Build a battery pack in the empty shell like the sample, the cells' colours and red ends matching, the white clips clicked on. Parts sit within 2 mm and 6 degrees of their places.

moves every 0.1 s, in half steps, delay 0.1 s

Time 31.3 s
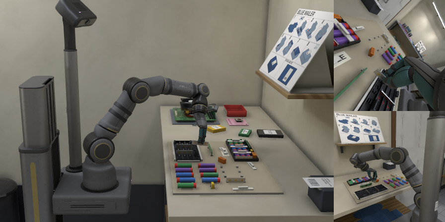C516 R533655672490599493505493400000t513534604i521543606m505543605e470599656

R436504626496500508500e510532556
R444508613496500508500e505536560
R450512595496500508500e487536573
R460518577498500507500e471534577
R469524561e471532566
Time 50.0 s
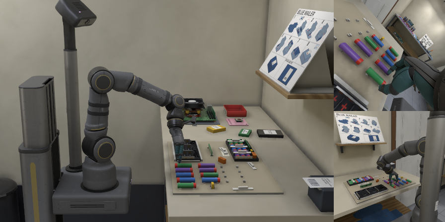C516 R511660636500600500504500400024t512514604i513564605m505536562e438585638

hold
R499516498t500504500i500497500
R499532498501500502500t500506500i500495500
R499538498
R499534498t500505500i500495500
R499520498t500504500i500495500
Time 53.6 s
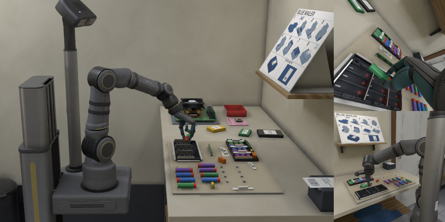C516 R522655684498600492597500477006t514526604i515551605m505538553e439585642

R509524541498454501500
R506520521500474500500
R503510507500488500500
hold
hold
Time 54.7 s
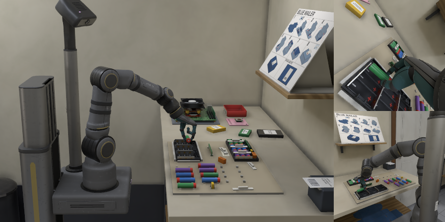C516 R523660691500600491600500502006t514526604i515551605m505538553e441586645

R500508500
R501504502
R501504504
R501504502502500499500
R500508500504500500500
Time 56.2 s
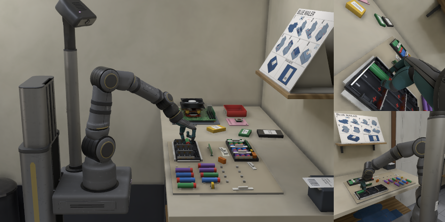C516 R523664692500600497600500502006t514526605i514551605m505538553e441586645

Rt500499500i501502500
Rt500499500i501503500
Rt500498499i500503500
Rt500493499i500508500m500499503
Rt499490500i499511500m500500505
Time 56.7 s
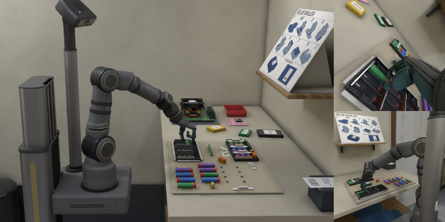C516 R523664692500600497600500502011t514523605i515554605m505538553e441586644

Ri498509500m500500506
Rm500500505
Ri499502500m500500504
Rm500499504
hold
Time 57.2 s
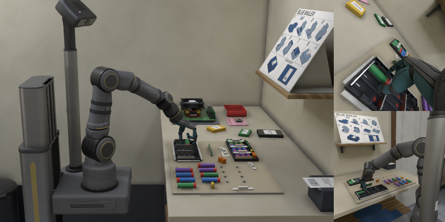C516 R523664692500600497600500502025t513513605i513564605m505537560e441586645

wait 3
R502498499
R502496499
R501490497
R501480497
R500470489500506500500
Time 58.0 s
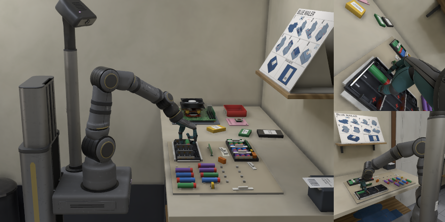C516 R523664692500600497600500502025t513513605i513565605m505536562e441586644

R497460469500522500500
R493458436501540502500
R489464395503556501500
R484476365502564499500
R482490349502570499500
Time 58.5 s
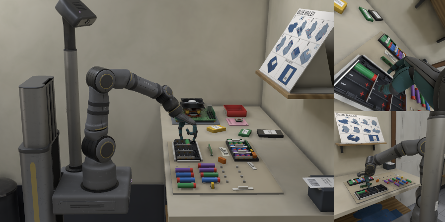C516 R522656682499600497598500482025t513513605i513565605m505536562e437585640

R481496345500570500500
R481500345500572500500e472504470
R481500345500570500500e476504475
R483502344500570500500e483504483
R483502344500570500500
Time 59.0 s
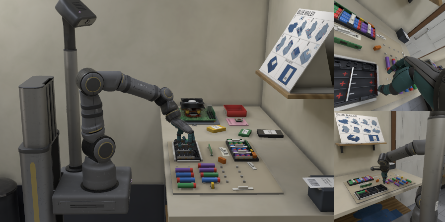C516 R517655645499600500572500430025t513513605i513565605m505536562e428586631

R483504344500572500500
R482506349500572500500
R484512359498570501500
R484518378498566501500
R489528406497554499500
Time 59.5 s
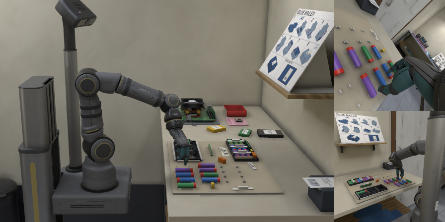C516 R514656616499600501531501405025t513513605i513565605m505536562e429586632

R492530439497540499500
R497522469
R500510487500510500500
hold
R502500499500500500500
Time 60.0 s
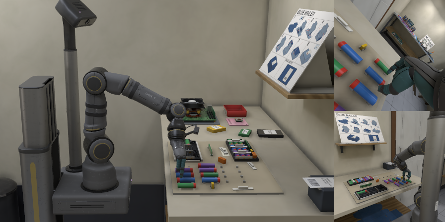C516 R512660603500600500503500400025t513513605i513565605m505536562e435585635

hold
R503506501t500505500i500496500
R503520501t500506500i500495500
R503532501498498501500
R502536499t500505500i500495500
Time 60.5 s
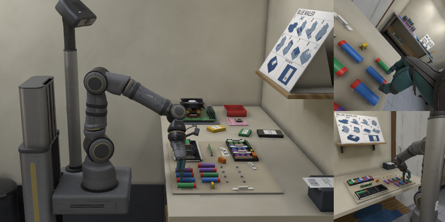C516 R512662603500600500503500400019t513517605i513561605m505536562e436585635

R502528499t500505500i500495500
R502516499t500505500i500495500
Rt500505500i500495500
Rt500505500i500495500
Rt500506500i500495500
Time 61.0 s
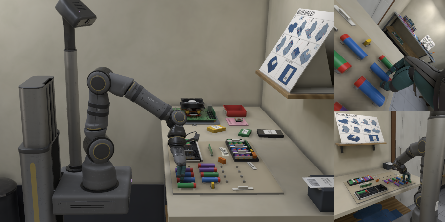C516 R512667603500600499504499400009t513524605i513555606m505536562e439585636

Rt499506500i500494500
Rt500506498i501494498
Rt501512495i502487495m500500498
Rt502518493i503482492m500500497
hold
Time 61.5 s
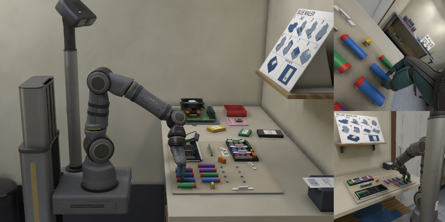C516 R512667603500600499504499400006t513526605i513552605m505536562e439585636

Rt502518494m500500497
Rm500500497
R500498500i503484494
R500490500
R502480499m500500497
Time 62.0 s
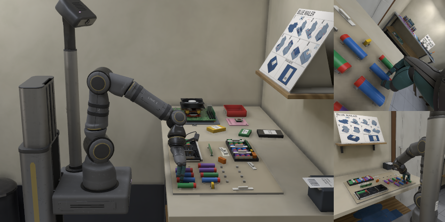C516 R512667603500600499504499400005t513526605i513551605m506536557e439585636

R502468499
R502458506500494500500
R505450524501478502500m500500498
R508452550501460502500
R514462582500444504500
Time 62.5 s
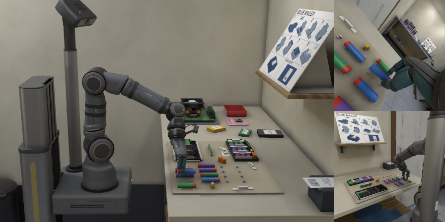C516 R513659605500600500511500401005t513526604i514551605m506537554e434585635

R518476606500434504500m500501499
R521488618498430505500
R520496623500430504500e487504483
R520500623499430503500
R520500623499430503500
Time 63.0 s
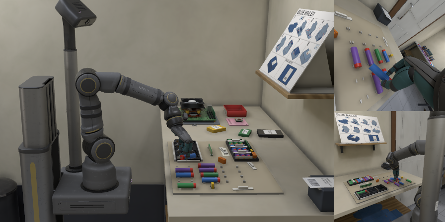C516 R516655629497600497558499419006t513526604i514551605m506537553e427586632

R520500623497430503500
R520500623497430503500
R520502623497430503500
R521504618499430503500
R518508613499430503500
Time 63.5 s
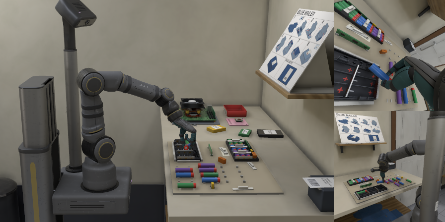C516 R521655656497600492592500460006t513526604i514551605m506537553e430586632

R517514596498434501500
R511524570498444501500
R508526544500460500500
R505518519
R503508507502492499500
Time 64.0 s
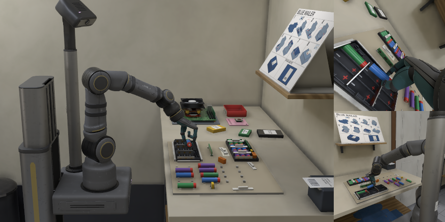C516 R523659674500599490600500502006t513526604i514551605m506537553e434585636

hold
hold
Rt503519494
R501500497
R502504495500502500500
R502510495503504501500
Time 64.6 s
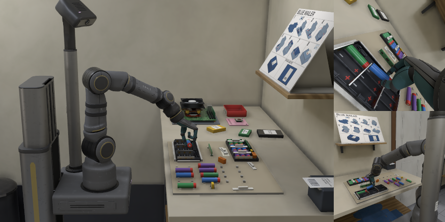C516 R523660675501600490600500504006t513527605i514552605m506537553e435585636

R503510497
R502508499
R503506501
R501504504
R501504502
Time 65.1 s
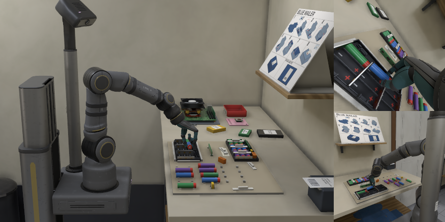C516 R524662674500600491600500502005t514527605i514552605m506537553e436585637

R501506502502500499500
R501508497506500500500
R501510497508500499500
R500508496509500501500
R500508496
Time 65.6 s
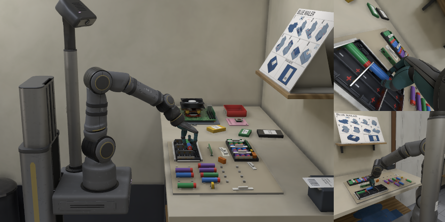C516 R524663675500600494600500502005t514527605i514552605m506537553e436585637

R501504497504500500500
R501502497
hold
hold
hold
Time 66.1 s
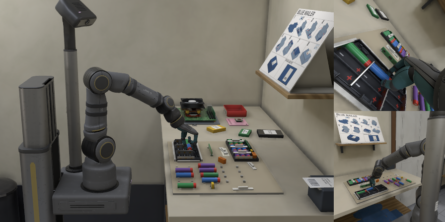C516 R524664674500600497600500502005t514527605i514552605m506537553e435585637

hold
hold
Rt502513496i501488496
Rt500504499i500496499
Rt500499500i500501500
Rt500499500i501501500
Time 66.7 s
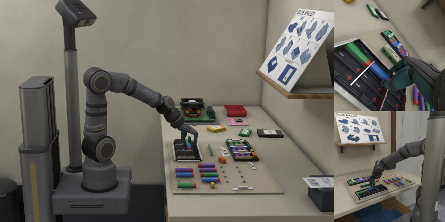C516 R524664674500600497600500502006t514526605i513552605m506537553e435585637

Rt500498500i501502500
Rt500498500i500502500
Rt500493500i500506500m500500502
Rt499489500i499511500m500500505
Ri499509500m500498506
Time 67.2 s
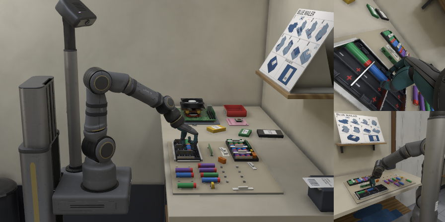C516 R524664674500600497600500502012t513523605i514556606m506537553e435585637

Rm500499506
Rm500500505
hold
hold
hold
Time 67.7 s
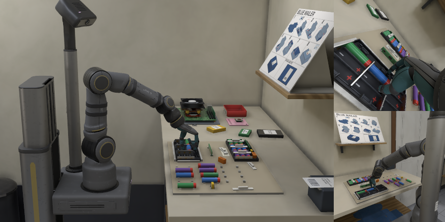C516 R524664674500600497600500502025t512513605i513565606m506537562e435585637

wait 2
R502498499
R502496499
R502492499
R499484498
R500472496500504500500
R504460488500518500500
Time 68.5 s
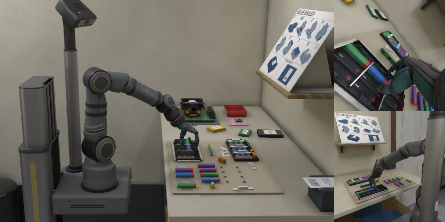C516 R524662674500600497600500502025t512513605i513565606m506537562e435585636

R508456476500536500500
R513464459502554499500
R516474445502564499500
R519486435502568499500
R518494434500570500500
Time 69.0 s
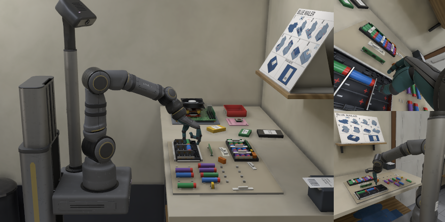C516 R526655667499600498595500469025t512513605i513565606m506537562e434585636

R518500434500570500500
R518500434500570500500
R518500434500570500500
R518500434499570498500
R518500434499570498500
